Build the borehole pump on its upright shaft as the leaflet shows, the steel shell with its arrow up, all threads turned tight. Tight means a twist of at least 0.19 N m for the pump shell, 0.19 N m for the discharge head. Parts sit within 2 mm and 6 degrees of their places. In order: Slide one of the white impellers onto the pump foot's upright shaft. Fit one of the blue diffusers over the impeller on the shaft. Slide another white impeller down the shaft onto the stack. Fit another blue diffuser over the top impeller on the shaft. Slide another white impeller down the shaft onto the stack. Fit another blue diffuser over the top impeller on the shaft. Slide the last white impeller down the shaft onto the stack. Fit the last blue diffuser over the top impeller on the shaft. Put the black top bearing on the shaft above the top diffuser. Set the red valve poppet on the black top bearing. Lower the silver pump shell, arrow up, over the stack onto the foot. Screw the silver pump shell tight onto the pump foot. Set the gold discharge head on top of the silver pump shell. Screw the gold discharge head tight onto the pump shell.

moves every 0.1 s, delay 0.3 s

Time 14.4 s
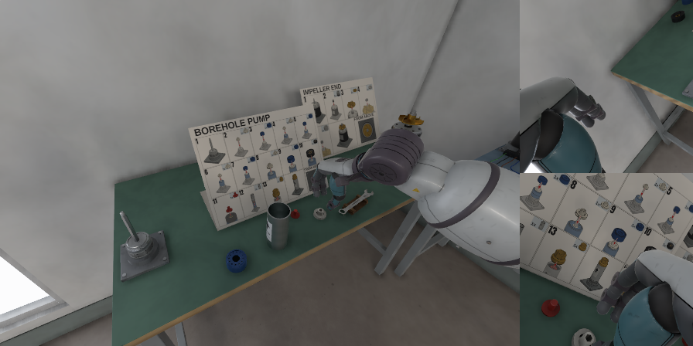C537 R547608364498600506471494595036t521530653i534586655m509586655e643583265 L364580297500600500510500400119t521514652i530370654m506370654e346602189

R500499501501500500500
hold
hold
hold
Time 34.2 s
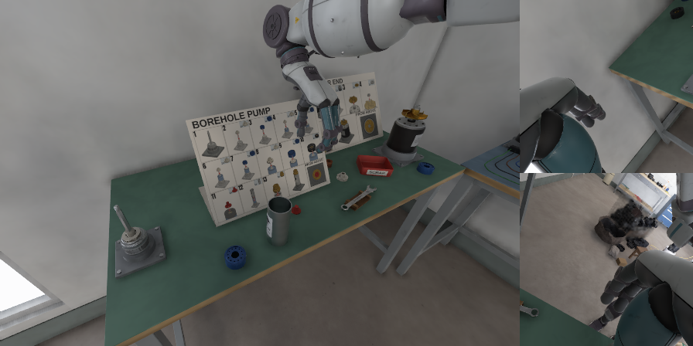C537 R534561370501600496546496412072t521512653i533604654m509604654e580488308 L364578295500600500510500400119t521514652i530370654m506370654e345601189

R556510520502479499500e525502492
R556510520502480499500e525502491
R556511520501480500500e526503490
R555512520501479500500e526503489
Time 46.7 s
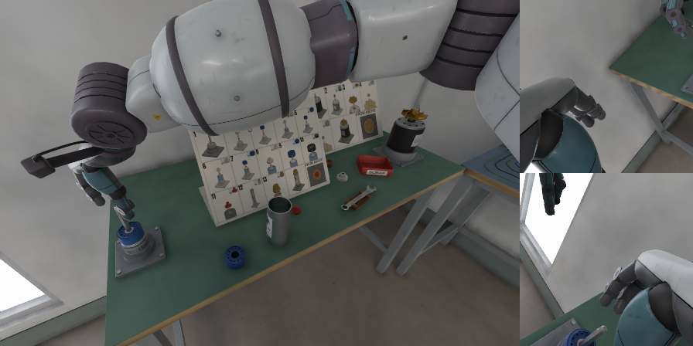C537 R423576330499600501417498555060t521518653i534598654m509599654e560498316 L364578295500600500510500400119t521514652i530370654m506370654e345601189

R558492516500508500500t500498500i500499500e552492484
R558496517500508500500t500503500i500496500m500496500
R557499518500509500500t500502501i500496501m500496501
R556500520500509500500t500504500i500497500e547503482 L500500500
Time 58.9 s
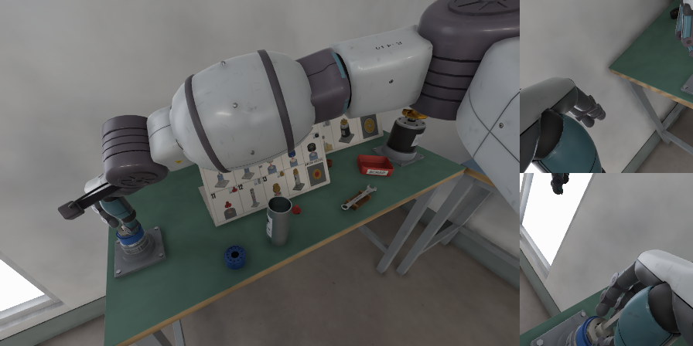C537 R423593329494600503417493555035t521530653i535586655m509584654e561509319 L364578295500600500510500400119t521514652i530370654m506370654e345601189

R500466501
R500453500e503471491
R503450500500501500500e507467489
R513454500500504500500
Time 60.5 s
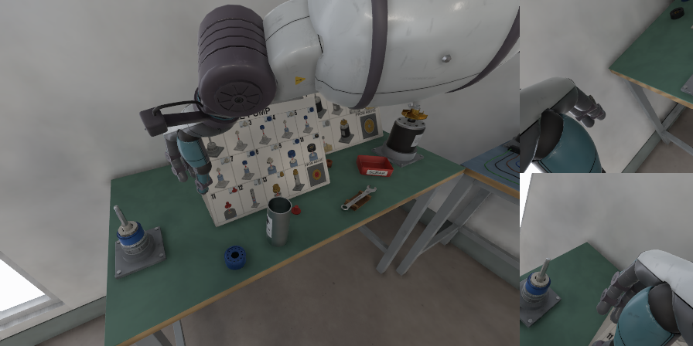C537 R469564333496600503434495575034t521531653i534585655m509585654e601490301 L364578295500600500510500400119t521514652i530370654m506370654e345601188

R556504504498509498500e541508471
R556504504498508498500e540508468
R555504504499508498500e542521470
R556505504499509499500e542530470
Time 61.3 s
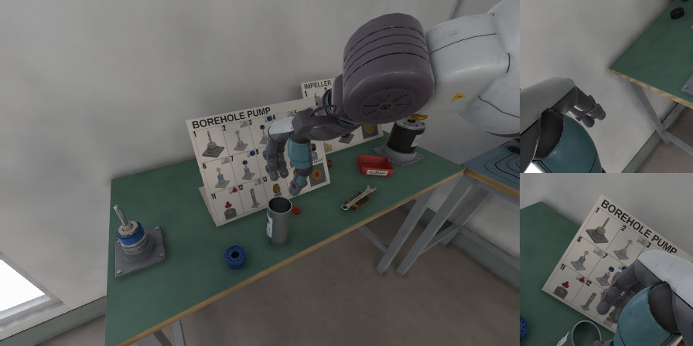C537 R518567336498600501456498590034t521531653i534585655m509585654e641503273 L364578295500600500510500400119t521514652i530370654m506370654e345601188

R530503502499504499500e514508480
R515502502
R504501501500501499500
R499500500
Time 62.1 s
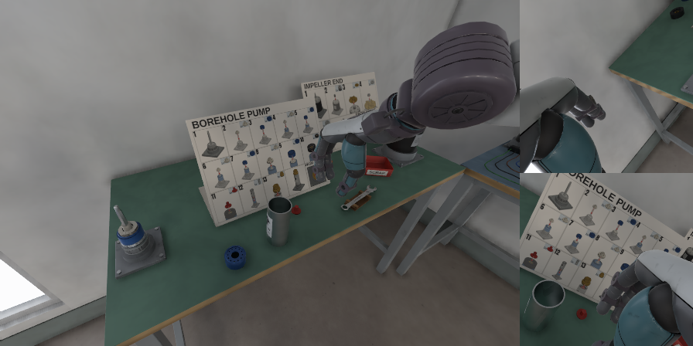C537 R537568337500600500465500594034t521531653i534585655m509585654e652509260 L364578295500600500510500400119t521514652i530370654m506370654e345601188

Li501500500
Li502500500m501500500
Li503500500m502500500
Lm503500500
hold
Li501500500
hold
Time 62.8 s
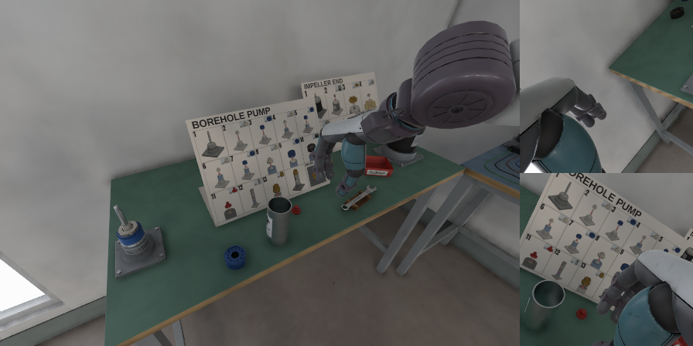C537 R537568337500600500465500594034t521531653i534585655m509585654e652509260 L364578295500600500510500400119t521514652i532371654m507370654e345601188

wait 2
B499502498
B497505494
B495509488
B493512484
B491516480
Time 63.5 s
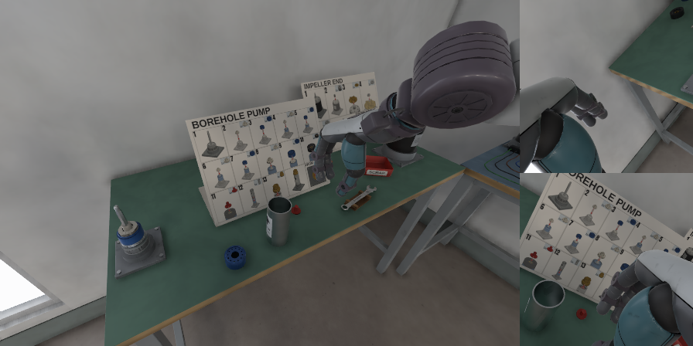C537 R537568337500600500465500594034t521531653i534585655m509585654e652509260 L364578295500600500510500400119t521514652i534371654m509370654e345601188

B490519477
B488522472
B487525468
B485528465
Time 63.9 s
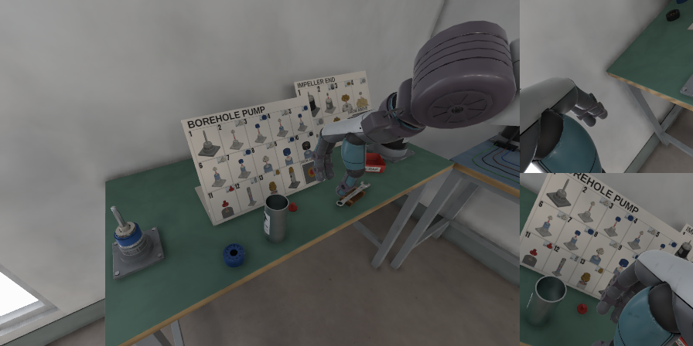C537 R537568337500600500465500594034t521531653i534585655m509585654e652509260 L364578295500600500510500400119t521514652i534371654m509370654e345601188

B484530462
B483533459
B482535456
B481537453
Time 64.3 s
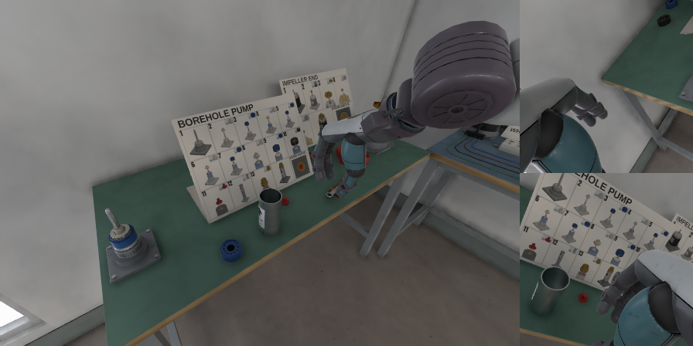C537 R537568337500600500465500594034t521531653i534585655m509585654e652509260 L364578295500600500510500400119t521514652i534371654m509370654e345601188

B480539451
B479541449
B478542448
B478543447
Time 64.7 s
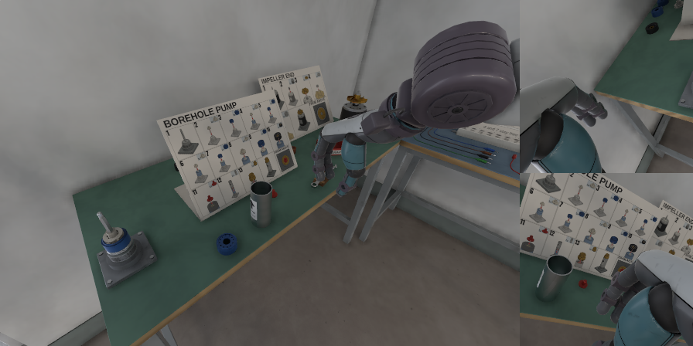C537 R537568337500600500465500594034t521531653i534585655m509585654e652509260 L364578295500600500510500400119t521514652i534371654m509370654e345601188

B478543446
B478544445
B478544445
B478544446
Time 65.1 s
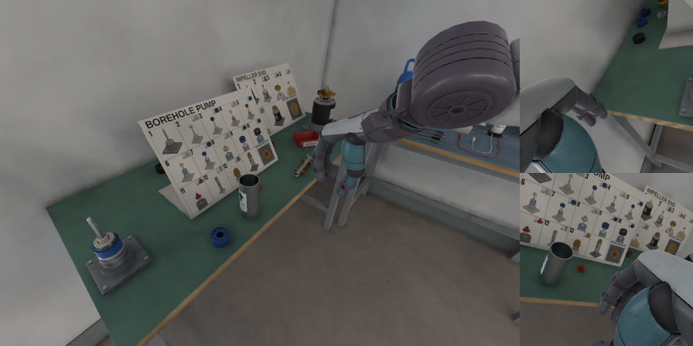C537 R537568337500600500465500594034t521531653i534585655m509585654e652509261 L364578295500600500510500400119t521514652i534371654m509370654e345601189

B478543446
B479542447
B479541448
B480540450
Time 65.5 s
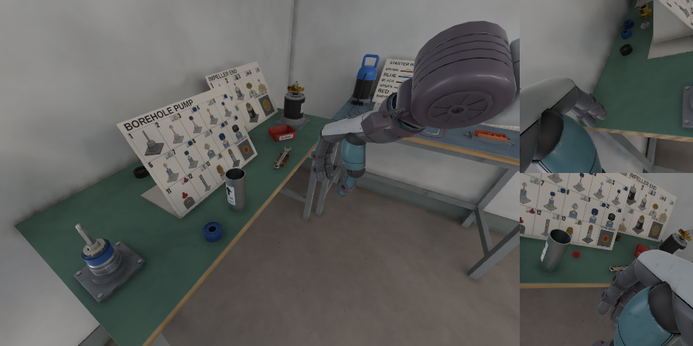C537 R537568337500600500465500594034t521531653i534585655m509585654e652509260 L364578295500600500510500400119t521514652i534371654m509370654e345601189

B480538452
B481536455
B482534458
B483532460
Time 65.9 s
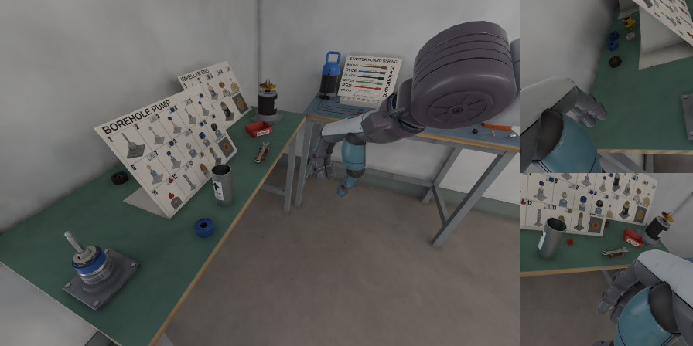C537 R537568337500600500465500594034t521531653i534585655m509585654e652509260 L364578295500600500510500400119t521514652i534371654m509370654e345601189

B485529463
B486526467
B488523471
B489520474
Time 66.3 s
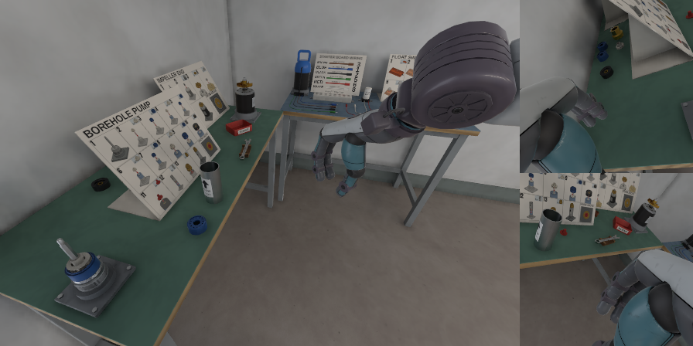C537 R537568337500600500465500594034t521531653i534585655m509585654e652509261 L364578295500600500510500400119t521514652i534371654m509370654e345601189

B491517478
B492514482
B494511487
B496507491
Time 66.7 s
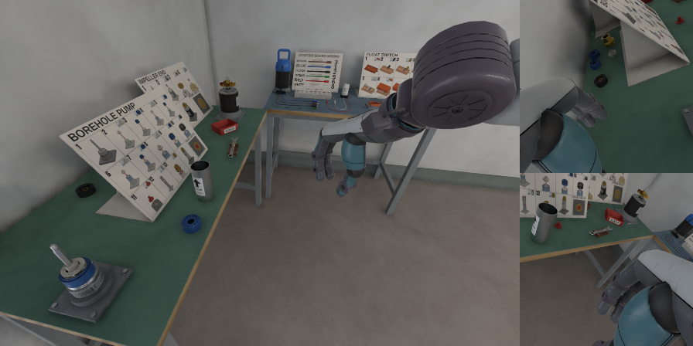C537 R537568337500600500465500594034t521531653i534585655m509585654e652509261 L364578295500600500510500400119t521514652i534371654m509370654e345601189

hold
hold
hold
hold
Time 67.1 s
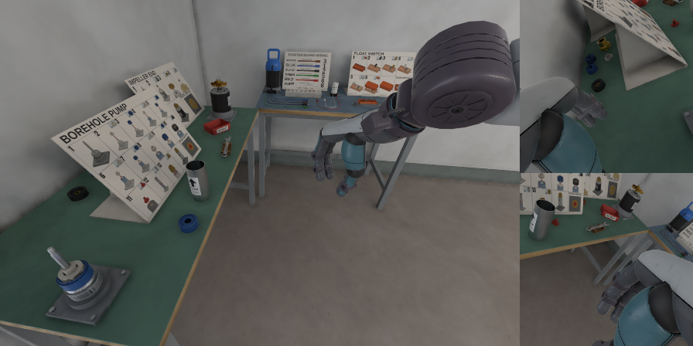C537 R537568337500600500465500594034t521531653i534585655m509585654e652509260 L364578295500600500510500400119t521514652i534371654m509370654e345601189

hold
L496492510i500503501m500501500
L492484523500499500500t500496501i500507501m500504500
L488481539t500493501i500510501m500508500
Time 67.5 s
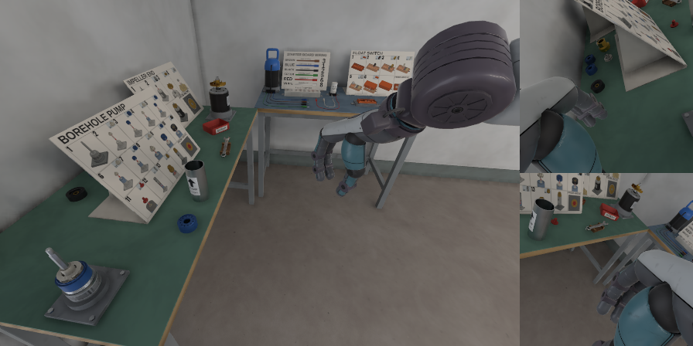C537 R537569337500600500465500594034t521531653i534585655m509585654e652509260 L364578295500600500510500400119t521514652i534371654m509370654e345601188

L486484549500499500500t500490501i500510500m500510500
L486487556t500490500i500510499m500511500
L487489557t500490500i500510500m500511500
L489492558502501501500t500489500i500510500m500511500
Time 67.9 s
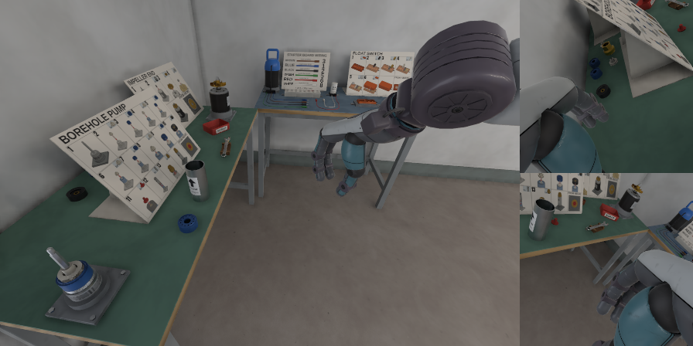C537 R537568337500600500465500594034t521531653i534585655m509585654e652509261 L361573304500600500511500401113t522510653i533378655m509374654e340594195

L491495559t500489500i500506500m500511500
L493499559502501500500t500494500i500505500m500505500e487452528
L494502559502502500500t500495500m500504500e489447527
L495505559i500502500m500501500
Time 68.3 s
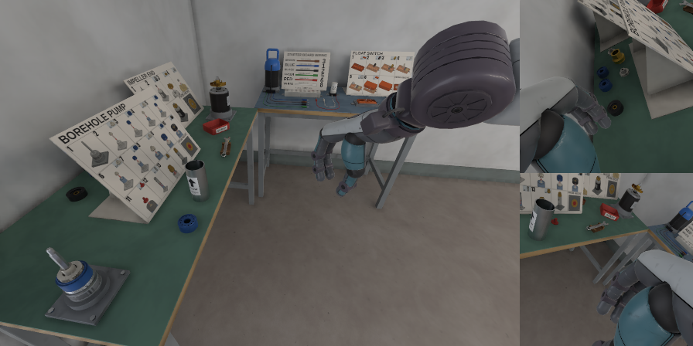C537 R537568337500600500465500594034t521531653i534585655m509585654e652509261 L356568326500600499510499401087t522497653i533391655m509388654e331576209

L496508559502502501500t500491500i500505500m500505500
L497513558t499500500i501500500m501500500
L497516557502501500500t500501500i500499500m500501500
L495519556m500499500
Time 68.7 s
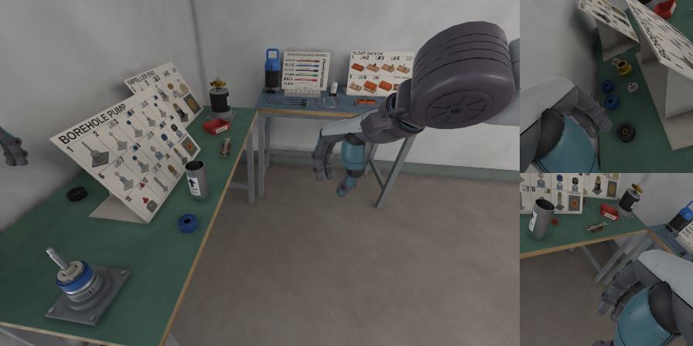C537 R537569337500600500465500594034t521531653i534585655m509585654e652509261 L354569350500600499508499400074t522489653i533396655m509394654e326554221

L494521555503499500500t500501500e514448543
L491524554503497500500e518459547
L490528553502496500500e520472548
L487530551502494500500e522480550
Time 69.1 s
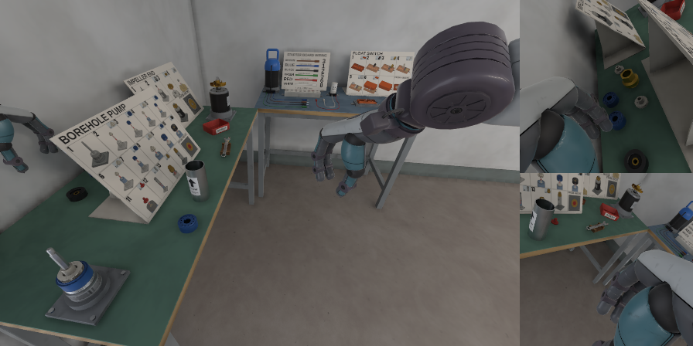C537 R537569337500600500465500594034t521531653i534585655m509585654e652509261 L353574373500600499507499400072t521488653i534396655m509396654e328527236

L487532549502492501500
L487536544502490501500
L490538539502489501500
L494537529502490501500
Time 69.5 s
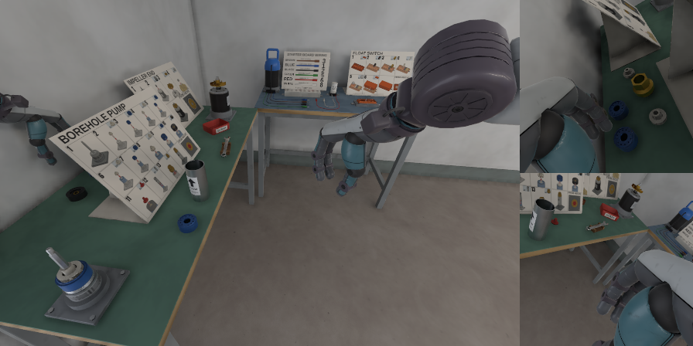C537 R537568337500600500465500594034t521531653i534585655m509585654e652509260 L349584395500600500512500401072t521488653i533396655m509396654e336513256

L499533519502491501500
L501529509501494501500
L502525503501496501500
L502515501
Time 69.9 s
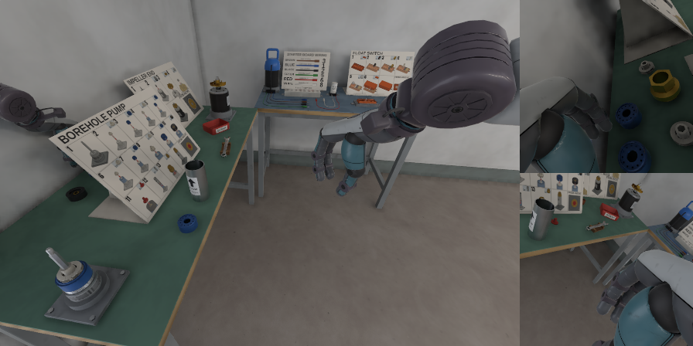C537 R537568337500600500465500594034t521531653i534585655m509585654e652509260 L345598411500600500525500403072t521488653i533396655m509396654e346511275

L501506500501499500500
L500501500
hold
hold
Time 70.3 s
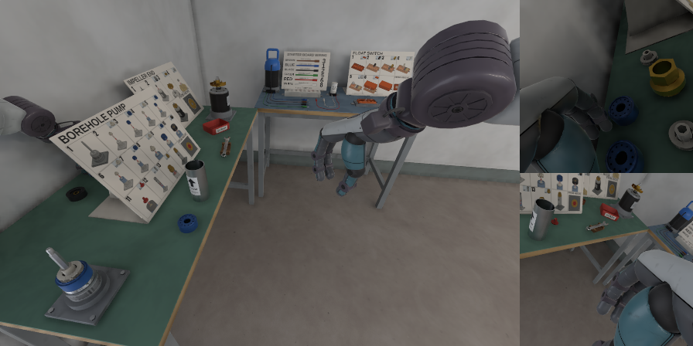C537 R537568337500600500465500594034t521531653i534585655m509585654e652509260 L346608413499600501531501405072t521488653i533396655m509396654e350513280

L504506501
L507511501t500498500i500502500m500502500
L507516501t500494500i500505500m500505500
L504515501t500491500i500508500m500508500
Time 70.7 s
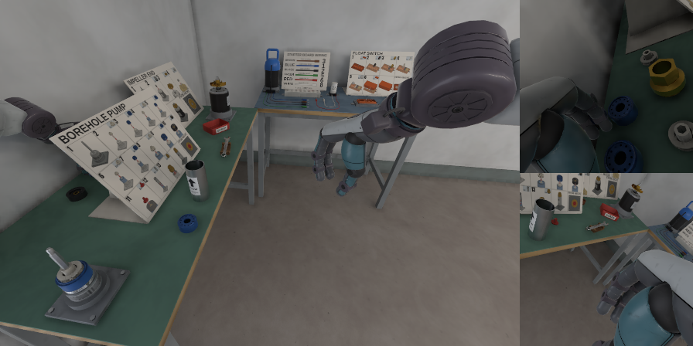C537 R537568337500600500465500594034t521531653i534585655m509585654e652509260 L346608414499600502532502405072t521488653i533396655m509396654e350513280

L501510500t500489500i500510500m500510500
Lt500489500i500511500m500511500
Lt500501500i500501500m500501500
Lt500495499i500503499m500503499
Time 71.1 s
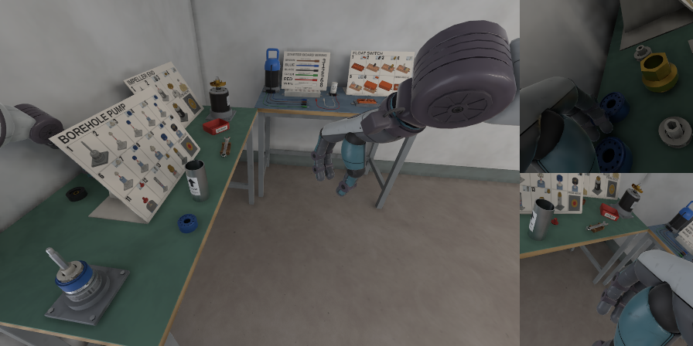C537 R537568337500600500465500594034t521531653i534585655m509585654e652509260 L348613414499600502532502405062t521483653i533401655m509400655e351514282

Lt501485497i499507499m500506498
Lt502473494i499514497m500513496
Lm500512497
L499493500500501500500t502475494i499514497m499513496
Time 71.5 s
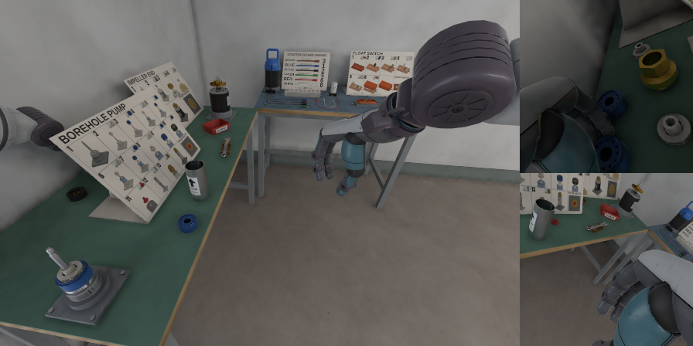C537 R537568337500600500465500594034t521531653i534585655m509585654e652509260 L348614414499600502532502405050t521477653i533407654m509407654e351514283

L498480500500502500500m499513497
L498464498500505500500
L501451492500509500500m500512497
L504445485500512500500
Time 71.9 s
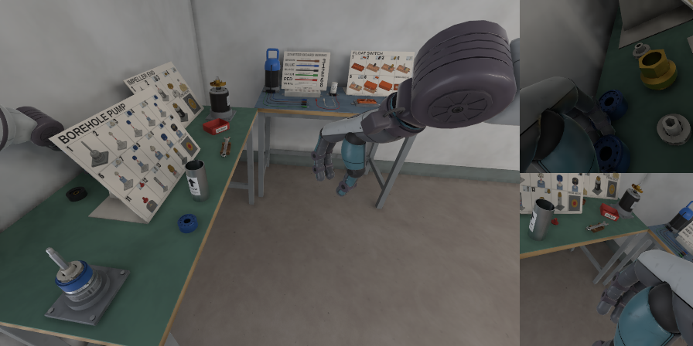C537 R537568337500600500465500594034t521531653i534585655m509585654e652509260 L348614414499600502531502405044t521474653i534409654m509410654e351514282

L509445480500514499500
L513448476499514499500
L516450474499514499500
L518451472499514500500
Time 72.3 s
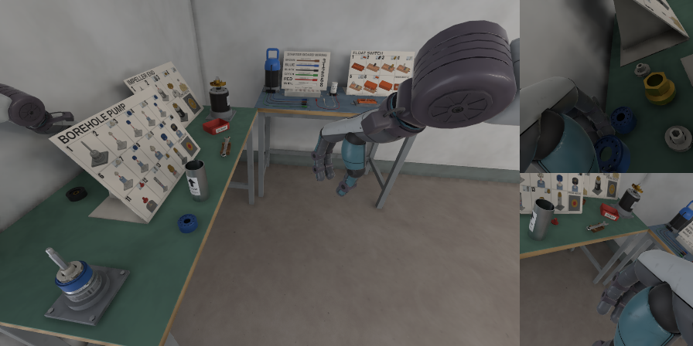C537 R537568337500600500465500594034t521531653i534585655m509585654e652509260 L349593410499600502518503402043t521474653i534410654m509410654e344510270

L519453470499514499500
L520454468499515499500
L520456466499515499500
L521458465499515499500
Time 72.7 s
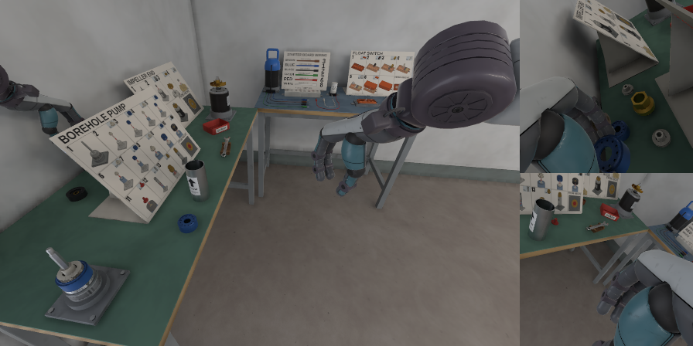C537 R537568337500600500465500594034t521531653i534585655m509585654e652509260 L354576401499600503501503400043t521474653i534410654m509410654e339509260

L522459463498515499500
L522461461498516499500
L523464459499516499500
L523469456499516499500
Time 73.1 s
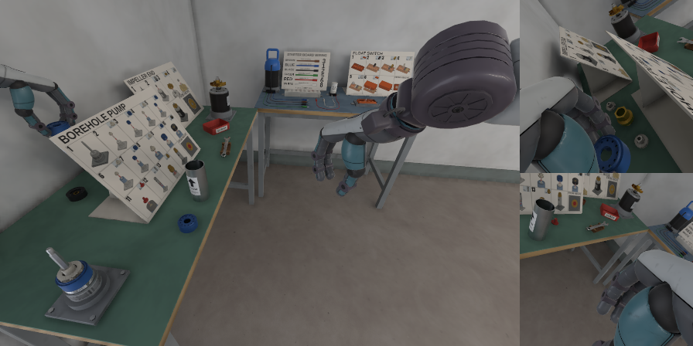C537 R537568337500600500465500594034t521531653i534585655m509585654e652509260 L362558387500600503481503402043t521474653i534410654m509410654e334512249

L524474453498517499500
L526480451498517499500
L527488449498517499500
L528497448498517499500
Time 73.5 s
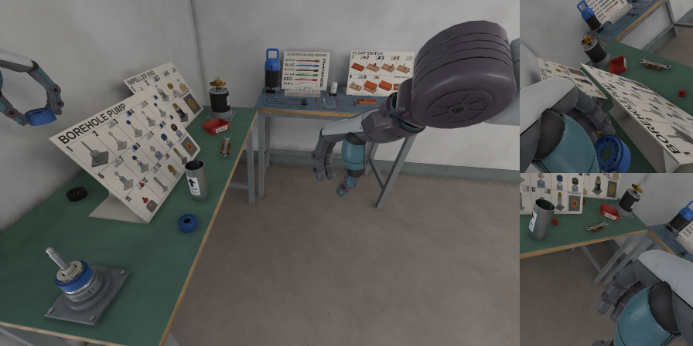C537 R537568337500600500465500594034t521531653i534585655m509585654e652509260 L371543370500600503460503408043t521474653i534410654m509410654e330517239

L528504449498517499500
L528512450498516499500
L528518451499515500500
L528524453499515500500
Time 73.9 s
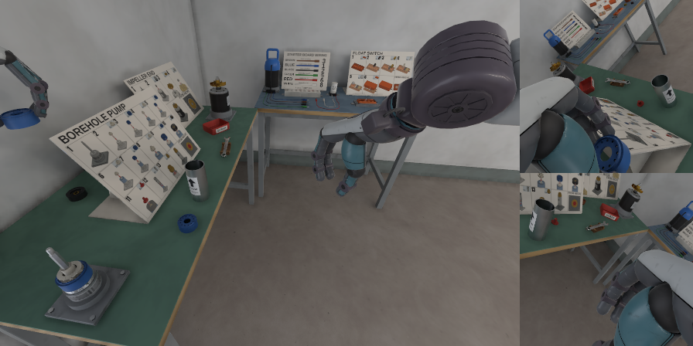C537 R537568337500600500465500594034t521531653i534585655m509585654e652509260 L381538350500600503440503420043t521474653i534410654m509410654e327528232

L527528455498514499500e500537484
L527532457498514499500e501534482
L527536458498514499500e503536483
L526538461498514499500
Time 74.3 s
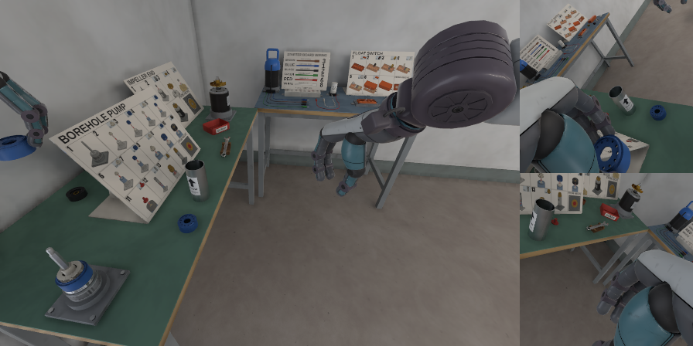C537 R537568337500600500465500594034t521531653i534585655m509585654e652509260 L392544330500600503424502435043t521474653i534410654m509410654e326544226

L524541464498514499500
L520539471499512499500
L513533481499510500500
L506523490499506500500
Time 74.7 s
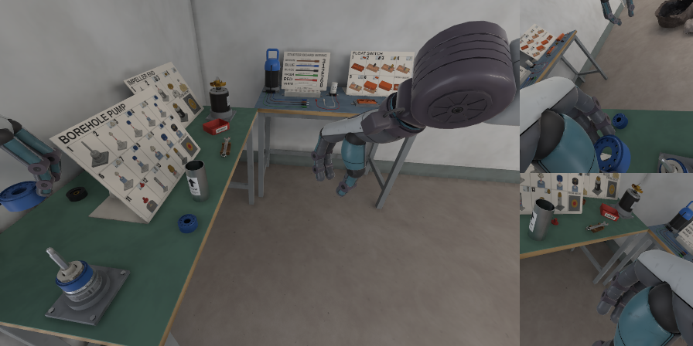C537 R537568337500600500465500594034t521531653i534585655m509585654e652509260 L402558313501600502413502450043t521474653i534410654m509410654e327559219

hold
L500503499499501499500
hold
hold
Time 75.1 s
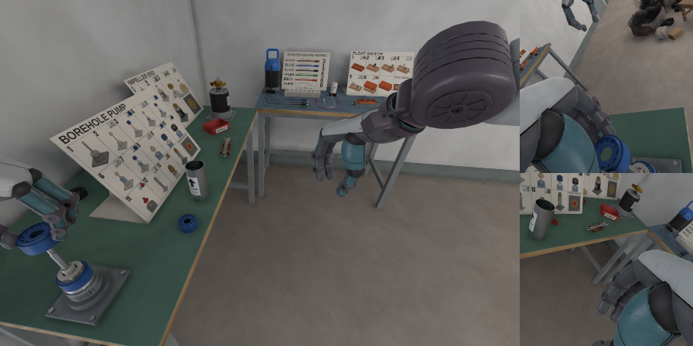C537 R537568337500600500465500594034t521531653i534585655m509585654e652509260 L408571305501600501407501463043t521474653i534410654m509410654e329569214

L500510500
L500520499
L500528499
L500529499e504512488
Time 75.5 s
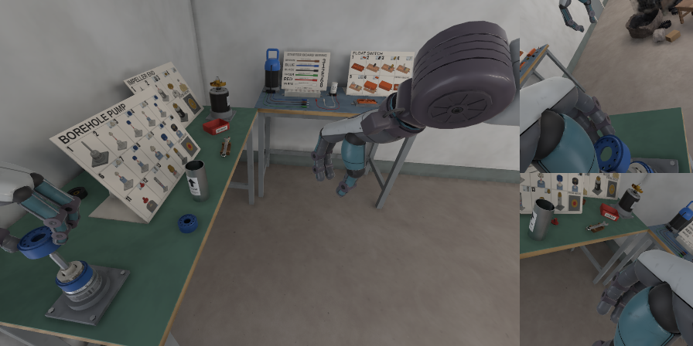C537 R537568337500600500465500594034t521531653i534585655m509585654e652509260 L408572304502600501407502464043t521474653i534410654m509410654e329570214

L500530500
L500528499
L500523500
L500517500
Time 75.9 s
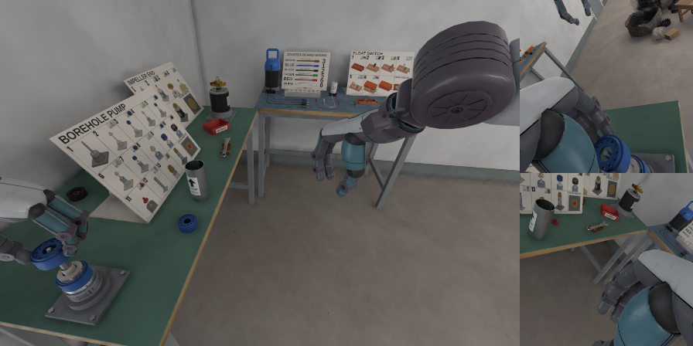C537 R537568337500600500465500594034t521531653i534585655m509585654e652509260 L408581304502600500407502464043t521474653i534410654m509410654e331575210

L500512500
L500509500t503476495
L500506500
L500505500t502481496i499510498m500509497
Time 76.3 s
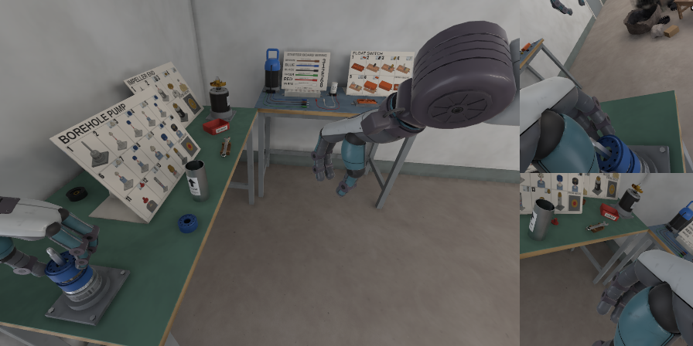C537 R537568337500600500465500594034t521531653i534585655m509585654e652509260 L408591304502600500407502464043t521474653i534410654m509410654e332579207

Lt500494499i499503499m500503499
Lt499500500i500499500m500499500
L500502500500501501500t499500500
Lt500501500i500499500m500499500
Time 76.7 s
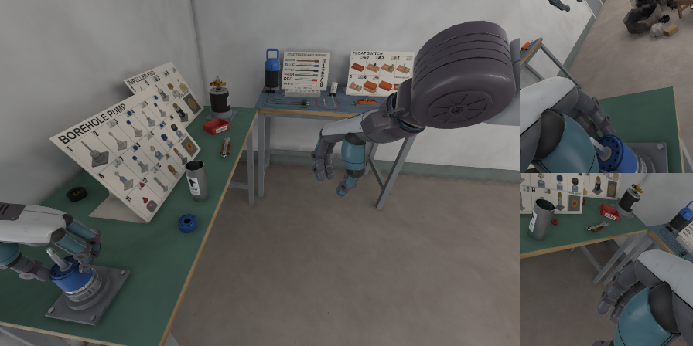C537 R537568337500600500465500594034t521531653i534585655m509585654e652509260 L408594304502600501407502464044t522474653i534410654m509410654e332580206

L500501500500500500500i500499500m500499500
Lt500502500i500497500m500497500
Lt500507500i500493500m500492500
Lt500510500i500491500m500491500
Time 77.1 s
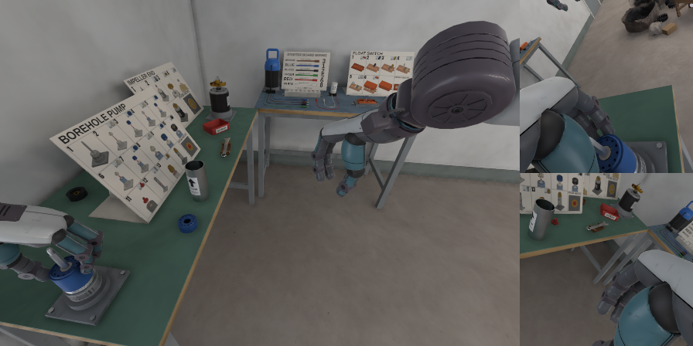C537 R537568337500600500465500594034t521531653i534585655m509585654e652509260 L408594304501600501407501464048t521476653i534408654m509409654e332580206

Lt500507500i500494500
hold
hold
L500485500
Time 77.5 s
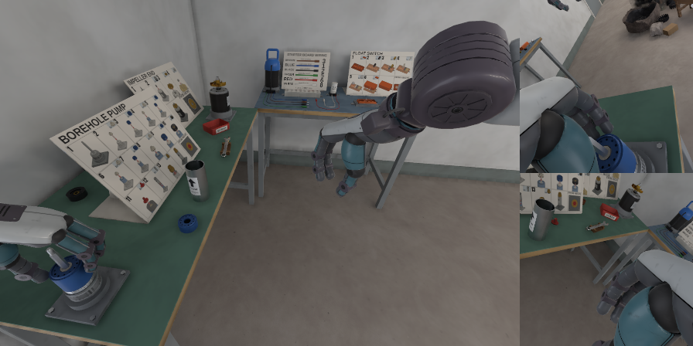C537 R537568337500600500465500594034t521531653i534585655m509585654e652509260 L408594304501600501407502464063t521484653i534400654m509400654e332580206

L500469500
L500453501
L499447502t500496500i500502500m500501500
L495445508500499499500t500492500i500506500m500505500
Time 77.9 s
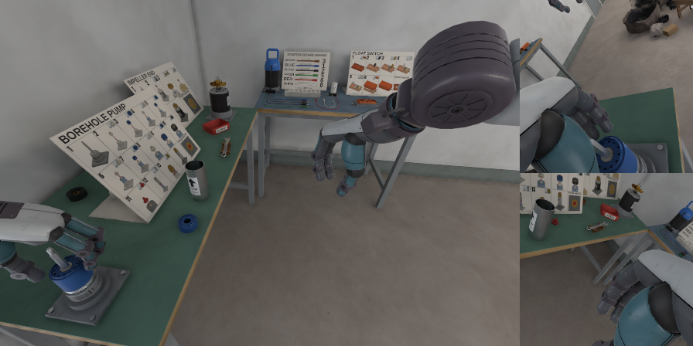C537 R537568337500600500465500594034t521531653i534585655m509585654e652509260 L408591304501600501407502464066t521485653i534399654m509399654e332579206

L489449516500497499500t500490500i500509500m500508500
L483455527500494499500t500489500i500511500m500510500
L479460535500491500500t500492500i500510500m500511500
L477464540500488500500t500496500i499502500m500502500
